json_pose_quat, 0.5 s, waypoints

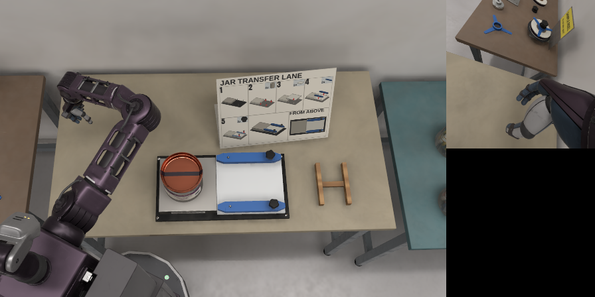R 301 -463 223, -47 3 -88, 88 6 -46, 44, tips 13 11 104, 20 67 105, 5 68 105, -9 34 56, -18 33 50. Base. Camera -371 -57 1608, 14 -35 -93, -90 -43 3
{"arm": {"position": [0.301, -0.463, 0.223], "rotation": [0.183, -0.669, -0.703, 0.155], "gripper": 0.044, "thumb": [0.013, 0.011, 0.104], "index": [0.020, 0.067, 0.105], "middle": [0.005, 0.068, 0.105], "ring": [-0.009, 0.034, 0.056], "little": [-0.018, 0.033, 0.050]}, "base": [0.000, 0.000, 0.000]}

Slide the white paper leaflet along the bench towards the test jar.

{"arm": {"position": [0.153, -0.591, 0.196], "rotation": [0.213, -0.753, -0.566, 0.261], "thumb": [0.012, 0.011, 0.104], "index": [0.020, 0.068, 0.105], "middle": [0.005, 0.068, 0.106], "little": [-0.018, 0.033, 0.051]}}
